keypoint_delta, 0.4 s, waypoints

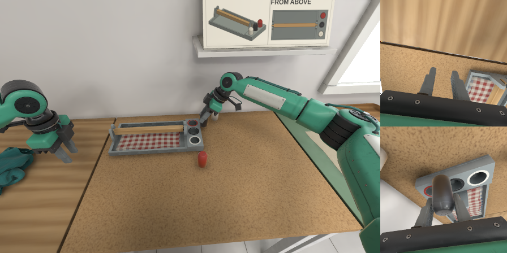R 55 459 576, -50 87 5, -11 0 -99, 37. L -384 407 318, 0 100 0, -7 0 100, 30. Base. Head -5 42. Camera 559, 0 67 74, 100 0 0

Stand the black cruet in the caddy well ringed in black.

R453502485490500469510500486 L500501500500499500501499500 B500500500 E499500
